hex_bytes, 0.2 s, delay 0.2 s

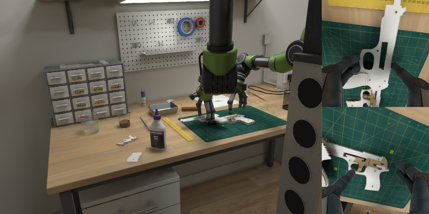R 364 433 1200, 1 100 1, 73 -1 68, 93, tips 0 -55 145, 12 55 147, -12 55 147. L 189 444 1127, -1 100 -2, -36 1 93, 67, tips 0 43 145, 12 -42 147, -12 -41 147. Base. Camera 491, -2 32 95, 100 5 0

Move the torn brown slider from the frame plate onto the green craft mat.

8008048DC83D7FB800438800800800800800800800800800800800800800800800955800800800800800800800800800800800800
